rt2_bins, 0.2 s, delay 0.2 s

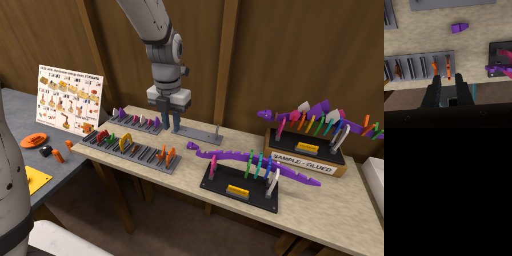R 494 40 140, -1 -1 -100, 0 -100 1, 22. Base. Camera 109 -178 471, 74 29 -61, 37 -93 1

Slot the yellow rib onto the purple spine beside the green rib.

0 127 164 121 128 128 128 203 128 128 128
